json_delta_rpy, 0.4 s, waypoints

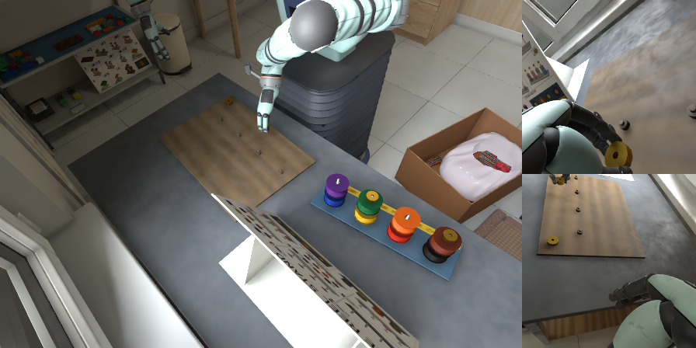R 423 -368 901, -45 -3 -89, 64 69 -34, 81, tips 13 -10 103, 18 89 104, 3 90 105. L 403 83 803, 0 0 -100, -82 -57 0, 20, tips 13 -23 104, 20 -56 105, 5 -55 104. Base. Camera 873 617 1500, -38 -47 -80, -72 70 -7

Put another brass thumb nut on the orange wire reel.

{"right": {"position": {"x": 0.4, "y": 0.6, "z": 0.0}, "rotation": {"roll": -0.1, "pitch": 0.0, "yaw": 0.0}, "thumb": {"thumb_x": 0.0, "thumb_y": 0.1, "thumb_z": 0.0}, "index": {"index_x": 0.0, "index_y": -0.1, "index_z": 0.0}, "middle": {"middle_x": 0.0, "middle_y": -0.1, "middle_z": 0.0}}, "left": {"position": {"x": 92.5, "y": 125.5, "z": 30.5}, "rotation": {"roll": 0.2, "pitch": 0.0, "yaw": 2.3}, "grip": 0.06, "thumb": {"thumb_x": 1.0, "thumb_y": -12.3, "thumb_z": -3.1}, "index": {"index_x": -0.9, "index_y": 6.9, "index_z": -1.9}, "middle": {"middle_x": -0.1, "middle_y": 4.9, "middle_z": -1.9}}}
